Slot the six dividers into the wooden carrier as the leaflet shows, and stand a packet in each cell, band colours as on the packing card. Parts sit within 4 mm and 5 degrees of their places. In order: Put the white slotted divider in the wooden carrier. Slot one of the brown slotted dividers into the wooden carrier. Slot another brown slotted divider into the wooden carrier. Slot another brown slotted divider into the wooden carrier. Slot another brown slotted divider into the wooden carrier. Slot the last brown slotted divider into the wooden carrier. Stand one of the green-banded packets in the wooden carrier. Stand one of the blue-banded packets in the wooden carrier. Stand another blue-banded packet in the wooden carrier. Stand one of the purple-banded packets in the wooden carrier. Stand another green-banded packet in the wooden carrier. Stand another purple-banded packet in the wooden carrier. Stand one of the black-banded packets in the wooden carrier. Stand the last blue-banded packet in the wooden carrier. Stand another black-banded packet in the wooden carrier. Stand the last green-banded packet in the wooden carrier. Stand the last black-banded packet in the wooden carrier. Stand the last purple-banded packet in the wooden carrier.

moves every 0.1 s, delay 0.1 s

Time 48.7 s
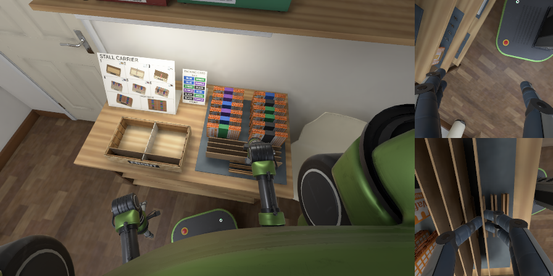C562 R549704331500600500483500401000t500491645i512507646m488507646e550649227 L429729266494598516534517408126t500575645i512426647m488426647e455647196 E485562

R488457501
R482453503
R471457504
R460467505
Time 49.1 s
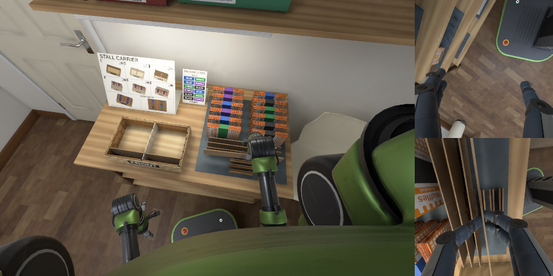C562 R546692331500600501483501401000t500491645i512506646m488507646e552650229 L429729266494598516534517408126t500575645i512426647m488426647e455647196 E485562

R448480506499500501500
R439489508498500501500
R432495509
R428498509
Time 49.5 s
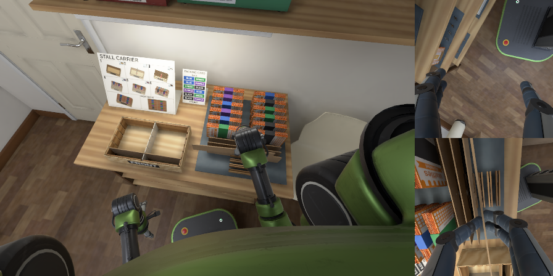C562 R532684333500600500484500401000t500491645i512506646m488507646e557652238 L429729266494598516534517408126t500575645i512426647m488426647e455647196 E485562

R425499509498501500500
R424500508
R424499508498500501500
R425499508
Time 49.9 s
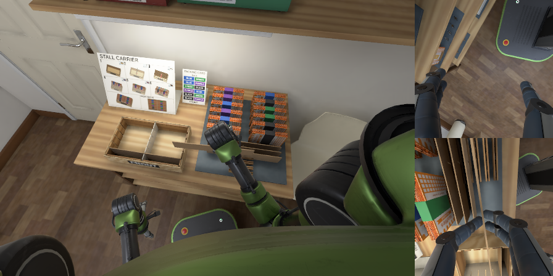C562 R509684336500600498483498402000t500491645i512506646m488507646e553655254 L429729266494598516534517408126t500575645i512426647m488426647e455647196 E485562

R425499508
R425499508499500501500
R425499508
R425499509498500501500
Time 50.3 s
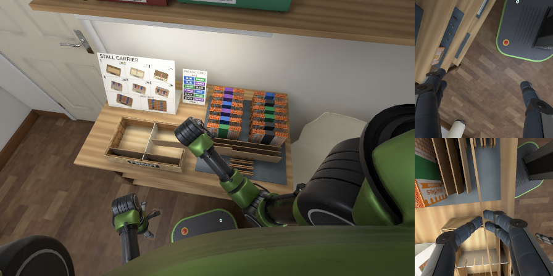C562 R485684339500600497483497401000t500491645i512506646m488507646e541655267 L429729266494598516534517408126t500575645i512426647m488426647e456647196 E485562

R425498509
R425498509
R426498508499500501500
R428499508
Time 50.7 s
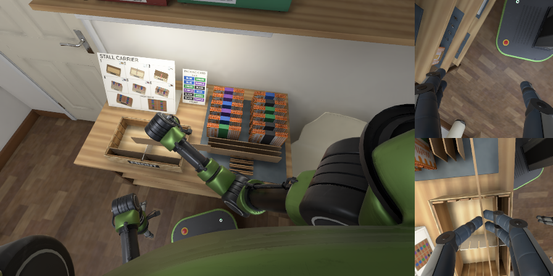C562 R464684342500600495483495402000t500491645i512506646m488507646e524650278 L429729266494598516534517408126t500575645i512426647m488426647e456647196 E485562

R433499507499500501500
R441499506
R455503504
R468507503
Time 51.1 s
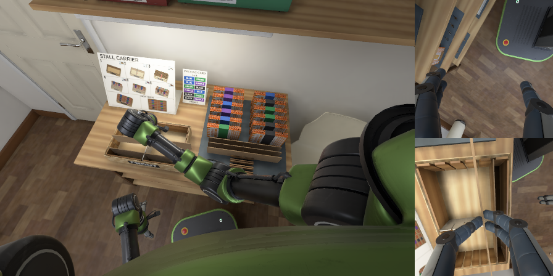C562 R439684346500600494483494402000t500491645i512506646m488507646e508641286 L429729266494598516534517408126t500575645i512426647m488426647e456647196 E485562

R483507501500500501500
hold
R498501500
R500500500500500501500
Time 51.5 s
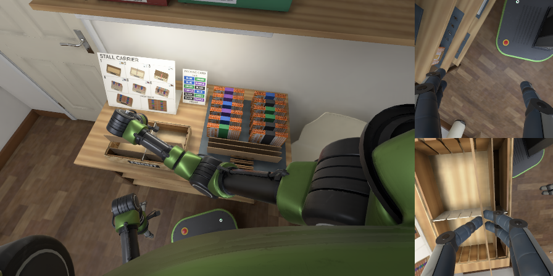C562 R431686346500600493483494402000t500491645i512506646m488507646e502637288 L430729266494598516534517408126t500575645i512426647m488426647e456647195 E485562

hold
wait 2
R502499499
R502500499500501500500
R502501499499502500500
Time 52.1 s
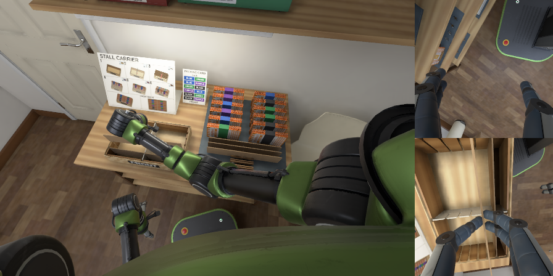C562 R430686347499600493483493402000t500491645i512506646m488507646e502637288 L430729266494598516534517408126t500575645i512426647m488426647e456647196 E485562

R502503499498503500500
R502506499498503501500
R502509499
R502511499
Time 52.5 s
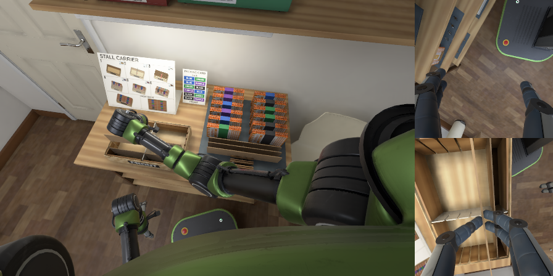C562 R430687346499600492481492402000t500491645i512506646m488507646e501637289 L429729266494598516534517408126t500575645i512426647m488426647e456647196 E485562

R502512499
R501513500
R501511500
hold
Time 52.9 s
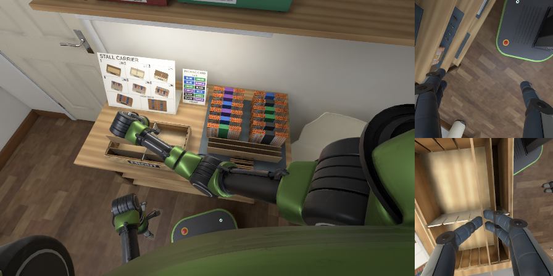C562 R431691346498600491480491402000t500491645i512506646m488507646e502637289 L429729266494598516534517408126t500575645i512426647m488426647e456647196 E485562

hold
hold
hold
hold
hold
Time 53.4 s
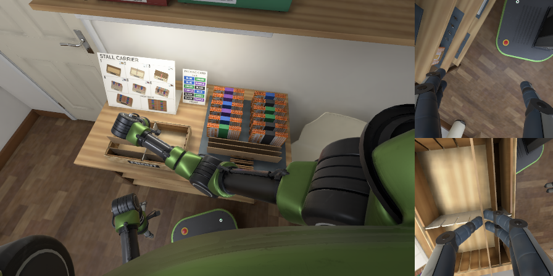C562 R431693346498600491480491402000t500491645i512506646m488507646e502637289 L429729266494598516534517408126t500575645i512426647m488426647e456647196 E485562

R502499499
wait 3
R501505499
R501512499
R501518499
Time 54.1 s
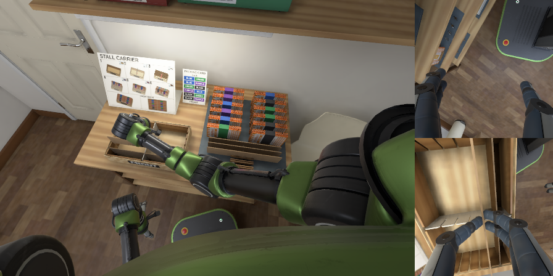C562 R431694346498600491480491402000t500491645i512506646m488507646e502637289 L429729266494598516534517408126t500575645i512426647m488426647e456647196 E485562

R501520499
R501522499
R501522499
R501522500500500500500
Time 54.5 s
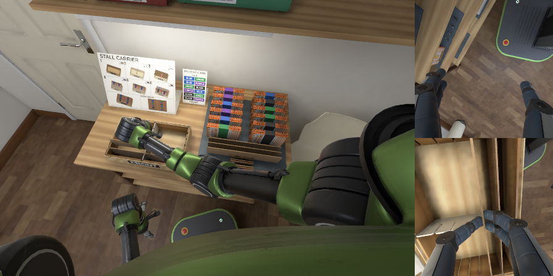C562 R431700346498600491480491402000t500491645i512506646m488507646e502637289 L429729266494598516534517408126t500575645i512426647m488426647e456647196 E485562

R501520500
R501514500
hold
hold
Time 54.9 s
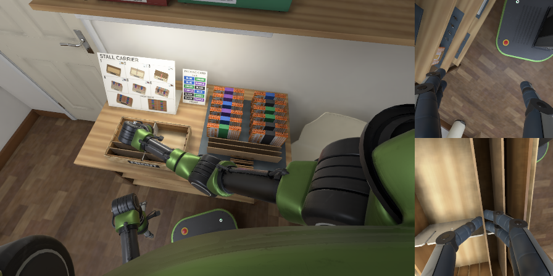C562 R431707346498600491480491402000t500491645i512506646m488507646e501636289 L429729266494598516534517408126t500575645i512426647m488426647e456647196 E485562

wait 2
Rt500503499i500496498m500497499
R501499499t500499500i500499500m500499500
R501498499t500498500i500502500m500502500
R501497499t500497500i500503500m500503500
R501493499t500497500i500504500m500504500
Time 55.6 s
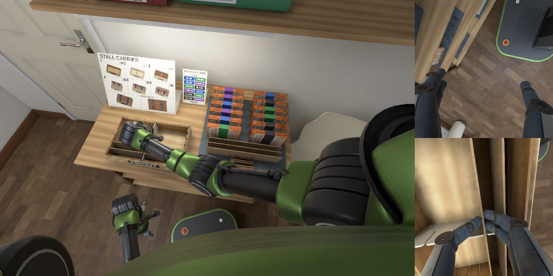C562 R431707346498600491480491402002t500489645i512507646m488508646e501636289 L429729266494598516534517408126t500575645i512426647m488426647e456647196 E485562

R502487499t500495500i500507500m500505500
R503478499t500497500m500505500
R507470499
R520472498t500499500
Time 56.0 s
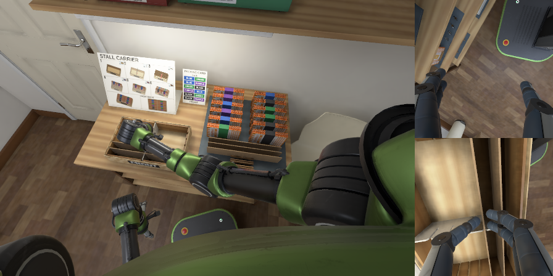C562 R431702346498600491480491402011t500485645i512514646m488513646e502637289 L430729266494598516534517408126t500575645i512426647m488426647e456647196 E485562

R534478497501500500500
R549487496
R559494495501500499500
R566497494501499499500
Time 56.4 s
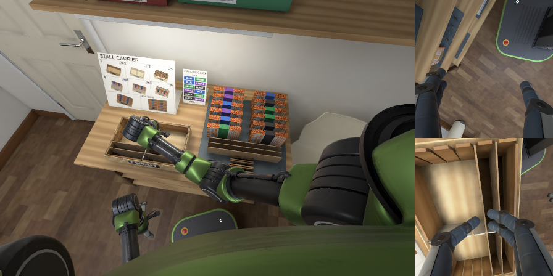C562 R441696346498600492480492402013t500484645i512515646m488515646e509642286 L430729266494598516534517408126t500575645i512426647m488426647e456647196 E485562

R570499494501499499500
R571499494
R572500494502499499500
R572500494
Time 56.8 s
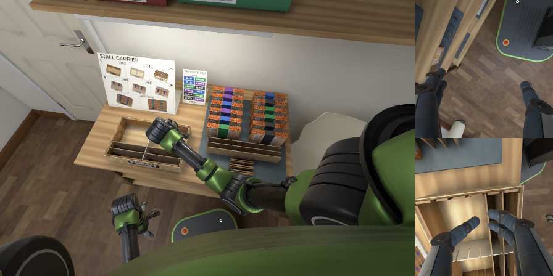C562 R463695344498600493481493402013t500484645i512515646m488515646e525650278 L429729266494598516534517408126t500575645i512426647m488426647e456647196 E485562

R573500494
R572499494501500500500
R572499493502500500500
R572499494
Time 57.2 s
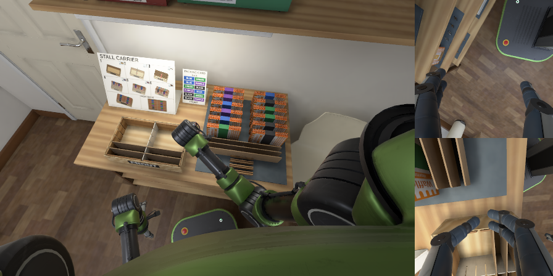C562 R486695342498600495481495402013t500484645i512515646m488515646e540654268 L429729266494598516534517408126t500575645i512426647m488426647e456647196 E485562

R572500493502499499500
R572500494
R572500494502499499500
R571499494
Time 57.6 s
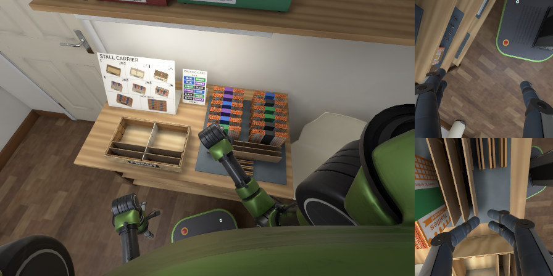C562 R509695341499600497482496402014t500484645i512515646m488515646e552655256 L429729266494598516534517408126t500575645i512426647m488426647e456647196 E485562

R571499493502500499500
R570499493502500499500
R569500494
R563501495502499499500
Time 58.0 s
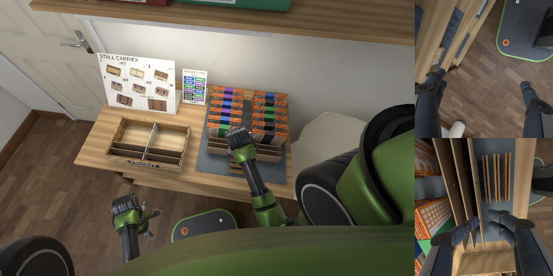C562 R531695339499600498482498402014t500484645i512515646m488515646e555653243 L429729266494598516534517408126t500575645i512426647m488426647e455647196 E485562

R556502495
R543506496
R531510497501500499500
R518509498
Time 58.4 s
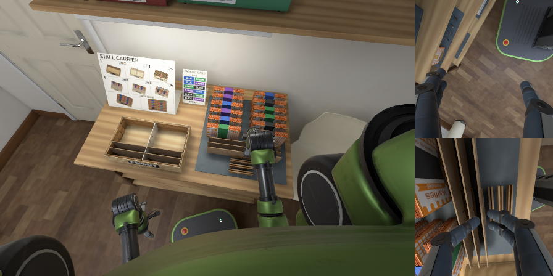C562 R548696337499600499483499401014t500484645i512515646m488515646e550652235 L429729266494598516534517408126t500575645i512426647m488426647e455647196 E485562

hold
hold
hold
hold
hold
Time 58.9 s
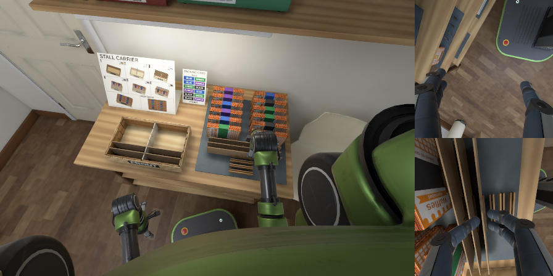C562 R551698337500600500483500401014t500484645i512515646m488515646e549651234 L429729266494598516534517408126t500575645i512426647m488426647e455647196 E485562

hold
hold
R499500500
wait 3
R499509500
R498517501
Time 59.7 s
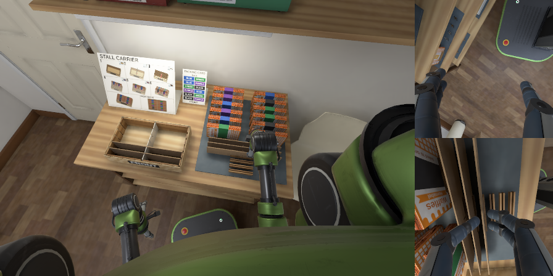C562 R551698337500600500483500401014t500484645i512515646m488515646e549652234 L429729266494598516534517408126t500575645i512426647m488426647e455647196 E485562

R499523500
R499522500
R500516500
R500509500
